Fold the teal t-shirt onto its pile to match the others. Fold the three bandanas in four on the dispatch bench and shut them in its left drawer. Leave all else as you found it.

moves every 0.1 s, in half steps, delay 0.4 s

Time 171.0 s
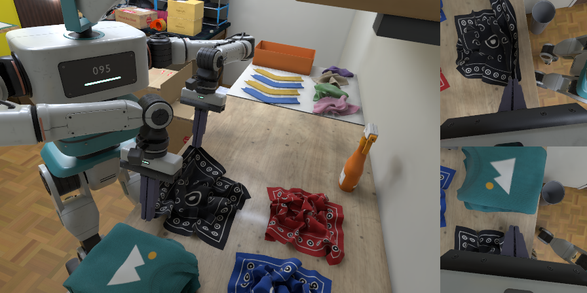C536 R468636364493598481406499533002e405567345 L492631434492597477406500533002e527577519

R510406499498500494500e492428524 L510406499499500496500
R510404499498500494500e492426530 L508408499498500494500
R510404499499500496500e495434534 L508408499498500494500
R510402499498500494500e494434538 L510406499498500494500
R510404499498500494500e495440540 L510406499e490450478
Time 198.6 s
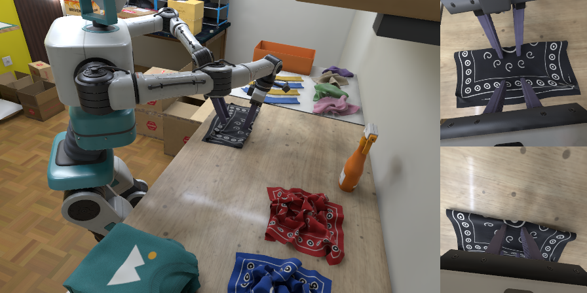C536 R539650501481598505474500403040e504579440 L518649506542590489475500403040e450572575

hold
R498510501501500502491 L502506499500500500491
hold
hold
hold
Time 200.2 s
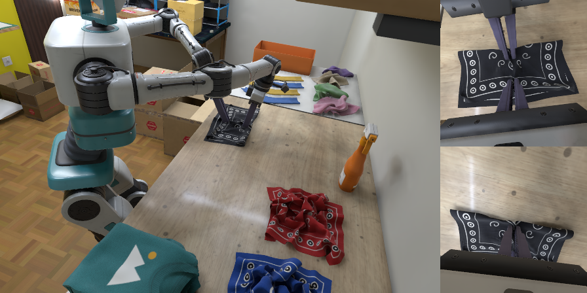C536 R539650501481598505474500403003e504579439 L519650506543590489475500403002e450572575

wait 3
R499500498 L498498501
R497486499499500503500 L496486501499502503500
R497468499499502503500 L497466503
R494454500 L495454504500502500500
R494448500500502500500 L494450502501502502500
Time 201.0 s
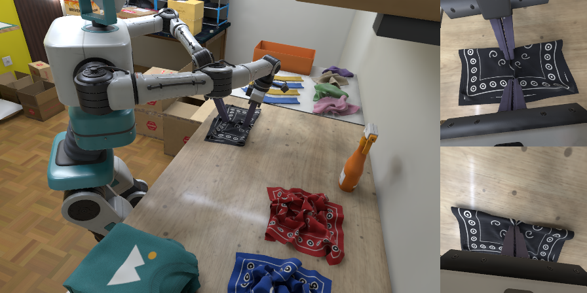C536 R538650501482598506474501403002e504579439 L519650506543590489475500403002e450572574

R494450500 L496450501501502502500
R496450499 L494450502
R496452499501502502500 L494452500500502500500e492472501
R496460499 L496462499e494478500
R497472499 L498472501501502502500e494484502
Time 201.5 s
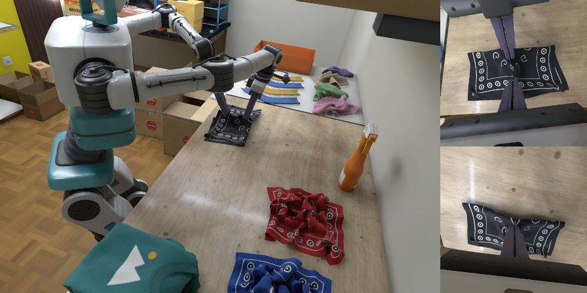C536 R537640501481598505473500404002e504574438 L517639506541590488473500404002e448568576

R498486501 L499484503
hold
R500500500
hold
hold
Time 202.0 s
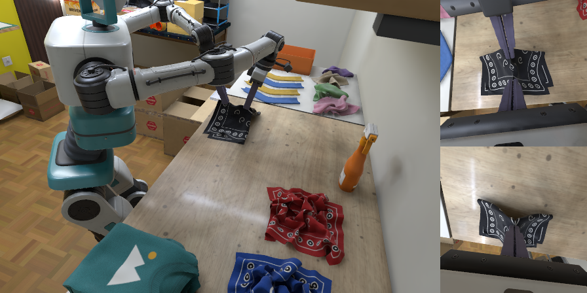C536 R536630501480598506472500404002e504569437 L516629507541591488472500404002e446562576

hold
L500502500
hold
L500502500
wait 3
R498512501 L500512500499500498500
R498524501 L498522501
R498534501 L498534501
R496540501499500498500 L498538501
R496544501 L496542499499500498500
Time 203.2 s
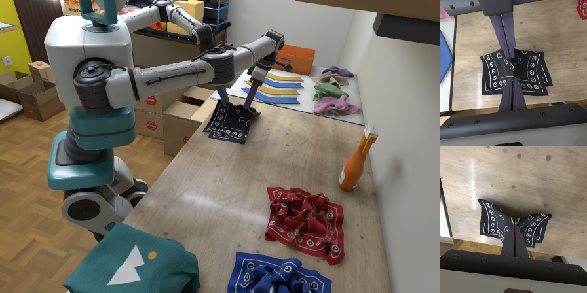C536 R536630501480598506472500404002e504568437 L516629507540591488472500404002e446562576

R496542501 L496540499
R496534501500502500500 L496536501
R497526499 L498526501
R497516499 L498516501
hold
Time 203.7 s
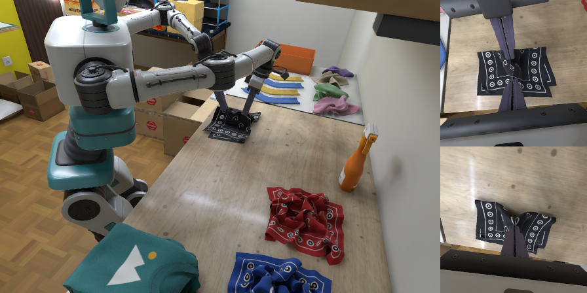C536 R535639501481598505472500404002e505572436 L516638507542590488472500404002e447566577

L500500500
hold
hold
hold
hold
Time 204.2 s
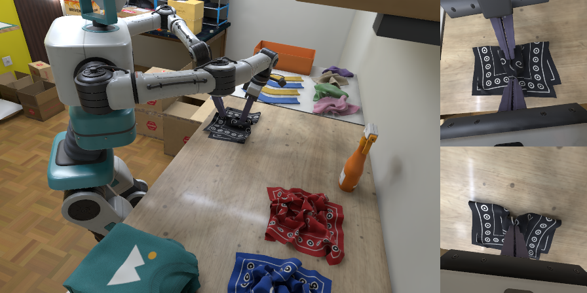C536 R535645501481598505471500404002e506575435 L515644507542590488472500404002e447570577

L500498500
hold
hold
hold
R500500500500500500524 L500500500500500500524
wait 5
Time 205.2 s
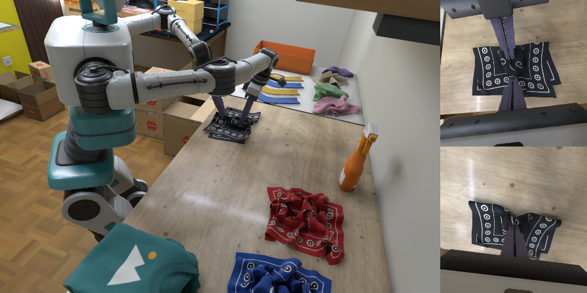C536 R535645501481598505471500404002e506575435 L515644507542590488472500404002e447570577

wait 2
R500492500 L500492500e498492501
R501478502 L501480502e497484499
R497466497499502498500 L502470506500504500500e491482505
R487464488496510495500 L504466511501512502500e485484512
R481468475495518493500 L504468518501520502500
R475476466495524491500 L506476523501526504500
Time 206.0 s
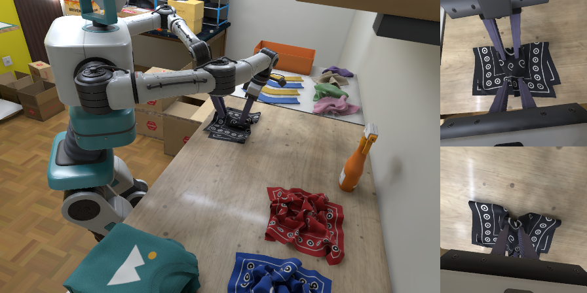C536 R535644501481598505471500404026e506575435 L515643507542590488472500404026e447569577

R472480463492528490500 L507480527503528503500
R470482462492530490500 L506482530503528503500
R468482463492530490500 L506482530503528503500
R470482462492528490500 L506482530503530503500
R470482462490528491500e493464468 L506482528503530503500
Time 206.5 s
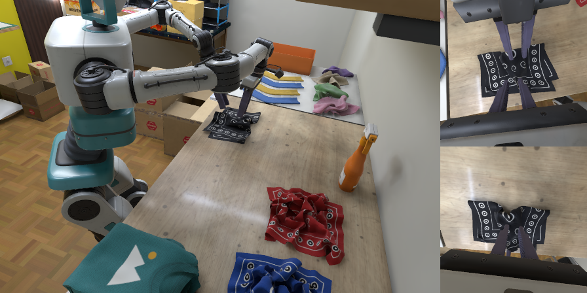C536 R531636496487599504460499408026e508568425 L516635511538591483459500409026e443566580

R470482462490528491500 L506482528503528503500
R470480464492528490500 L506482528503528503500
R472482463493528492500 L506484528503526503500
R476486468494522494500 L504486524501522504500
R484490478494516496500 L504490518501516504500
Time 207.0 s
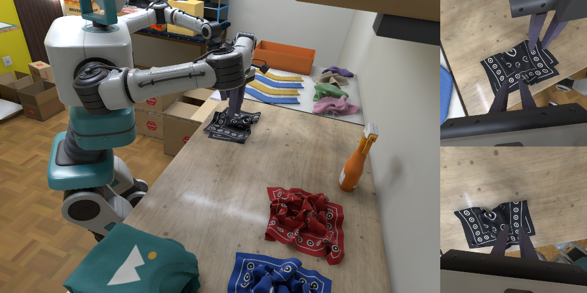C536 R523631486498600499436498423026e508560413 L518630519530592476436501423026e440567583

R491494486497510497500 L503494509503510501500e501492497
R495498493
hold
L500502500500500500500
R501500502
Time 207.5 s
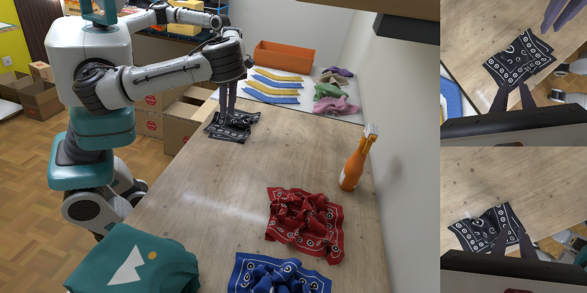C536 R516626477506600493421500439026e506553408 L519626525521594471421499439026e440568583

hold
R498500501500502500500 L500500500500502500496
R496504501498506501500 L500504500500506500500
R492506503497512499500 L500508500502512499500
R489510504497518499500 L503510501503518501500
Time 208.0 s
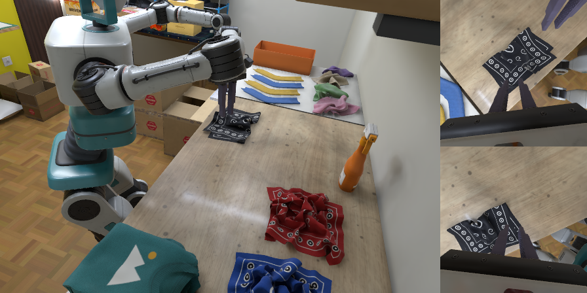C536 R516626476506600492420500440026e506552407 L519626526520594472419500441026e441567582

R487512505497524499500 L503510501503522501500
R485514505498528501500 L503514501503526501500
R483516506498530501500 L504518501504530499500
R481516507497530499500 L504518501504532499500
R479516507496530499500 L503516501504530501500
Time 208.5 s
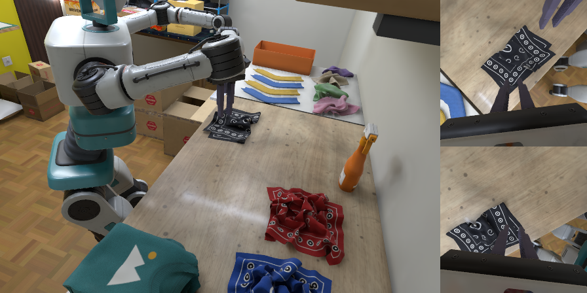C536 R514627477506599490415500448026e506552409 L519627526518594471415500448022e442568582

R479516507496530499500 L503516501504530501500
R481516507497532499500 L505516502504530501500e516504484
R483516506497532499500 L503516503503530501500e516504484
R481516507498530501500 L503516501503530501500e519504481
R482516509498530501500 L503518503504530501500
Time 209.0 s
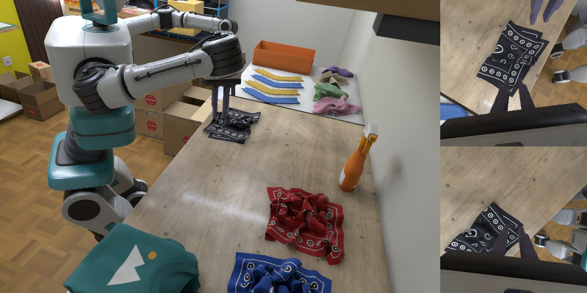C536 R509631479503599486404499473026e506553414 L520631526509595470404501473022e446571578

R481516507497532499500 L505516502504532499500
R479516507496532499500 L503516503504532499500
R479518507496530499500 L503516503504530501500
R481516507497530499500 L503518503504530501500
R485522505498524501500e498500511 L503524501502524499500
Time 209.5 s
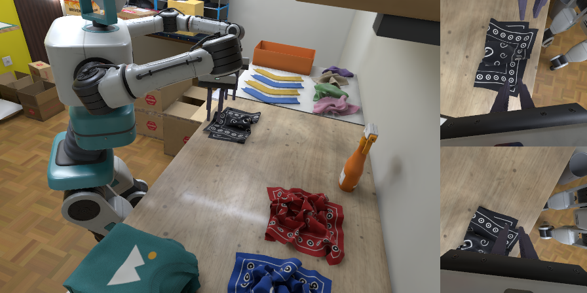C536 R504636481498599483400499503026e506554418 L521636527500596472400501502022e451573573

R491536503498514501500e501510510 L503532501502516499500
R496540501500506500500 L503538501502508499500
R498536501 L502536499
R500524500 L500524500
R500510500500500500500
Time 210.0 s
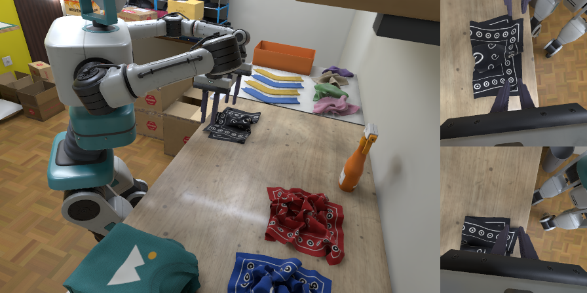C536 R499641482494598481405500530026e505555423 L522641527493597476405500530022e456576568

R500502500 L500502500
L500500500
hold
R500502500 L500502500
R500504500
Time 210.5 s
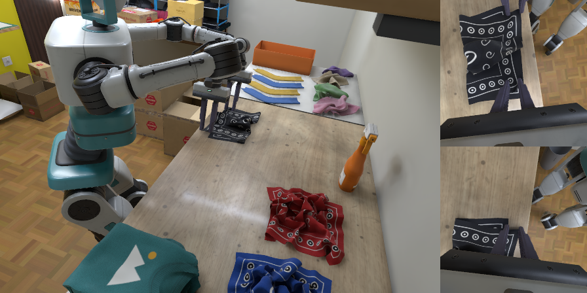C536 R498649483493598481406500533026e506559424 L522648527492597477406500533022e457579567

R500506500 L500504500
R500508500
R500508500 L500502500
R501508502 L500502500
R501508502 L500504500
L500504500
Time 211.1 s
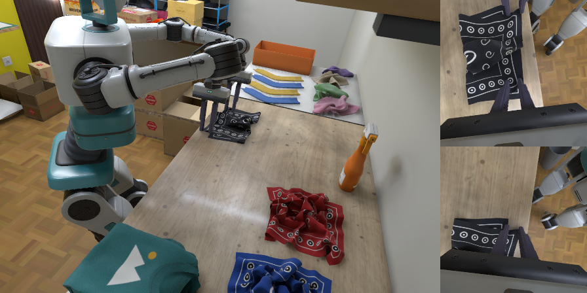C536 R498650483493598481406500533026e506559424 L522649527492597477406500533022e456579567

hold
hold
hold
R500506500500500500491 L501500502500500500491
hold
